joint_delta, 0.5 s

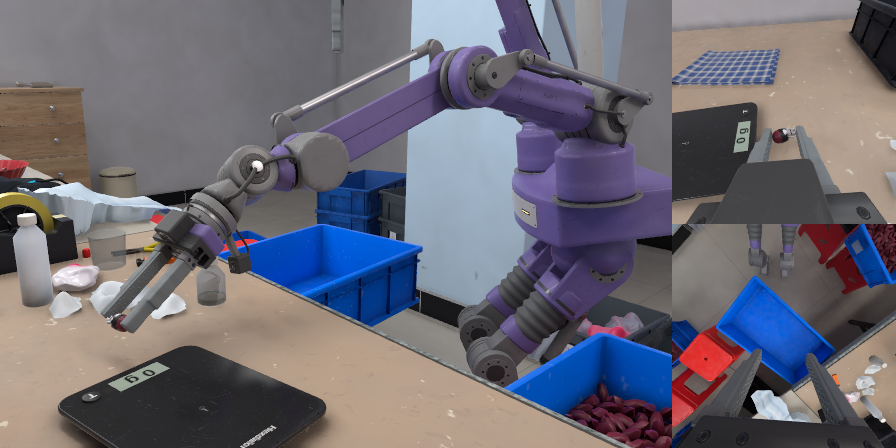R joints -29 20 67 -2 82 29, 446 83 381, -1 4 -100, 0 100 4, 64. L joints 36 71 104 -21 32 32, 647 763 56, 49 65 -58, 80 -60 0, 34. Torso joints 266. Camera 355 1376 333, 7 -96 -25, -100 -7 0

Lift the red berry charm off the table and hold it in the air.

R594517613745467390468 L472328502564571524498
